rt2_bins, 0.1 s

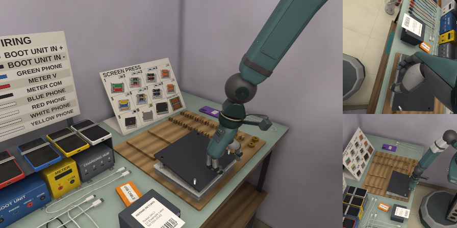R 375 271 131, -11 -49 -87, 33 81 -49, 45, tips 15 17 124, 24 77 125, 6 77 125. Base. Camera 82 735 563, 68 -57 -46, -63 -77 1

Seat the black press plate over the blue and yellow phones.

0 130 128 127 123 127 158 134 128 128 128 128 128 128 128 128 128 128 128 128
